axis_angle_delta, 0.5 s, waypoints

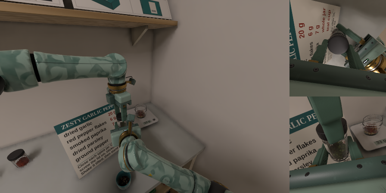R 559 53 157, 94 25 -24, 26 -97 -1, 42. L 548 52 215, 1 2 -100, -82 -57 -2, 46. Base. Camera 170 -10 507, 87 -10 -48, -12 -99 0

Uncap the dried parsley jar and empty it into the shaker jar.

right position: -0.3 0.4 0.0; rotation: -0.54 -0.64 0.55 0.8; gripper: 3.2
left position: 0.0 -0.4 0.3; rotation: -0.03 -0.01 1.00 63.4; gripper: 3.6
